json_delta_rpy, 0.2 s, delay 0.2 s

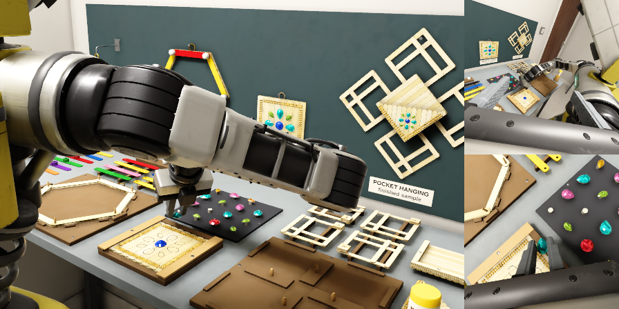R 407 -62 855, 35 36 -86, 71 -70 0, 19. L 208 249 1234, 30 -93 -22, -94 -33 12, 110. Base. Camera -388 -503 1288, 88 35 -32, 37 -93 2

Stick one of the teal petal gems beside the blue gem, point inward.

{"right": {"position": {"x": -31.2, "y": -14.0, "z": -2.4}, "rotation": {"roll": 0.1, "pitch": 0.0, "yaw": 10.0}, "grip": 0.12}}
